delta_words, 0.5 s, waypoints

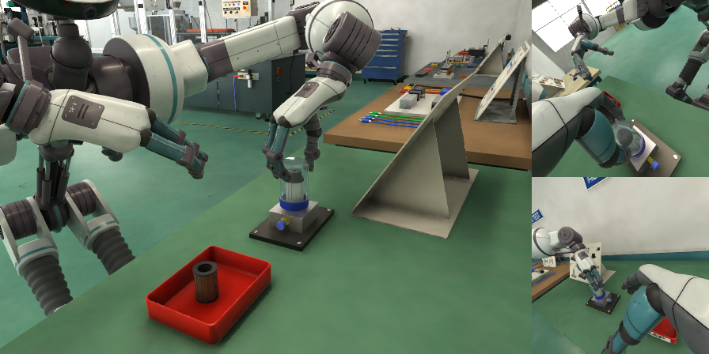R -172 192 572, 21 70 69, 96 0 -29, 119, tips 22 -14 152, 30 130 154, 6 130 154. L 51 265 719, -1 100 0, 77 1 63, 47, tips 21 -24 153, 34 -92 155, 9 -91 154. Camera 393, -1 37 93, 100 2 0

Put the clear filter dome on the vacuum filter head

R right 0 tipaway 0t500501500i500500500m500499500 L down 1 away 1 tipaway 1 ccw 5 open 6t499503500i500496500m500497500
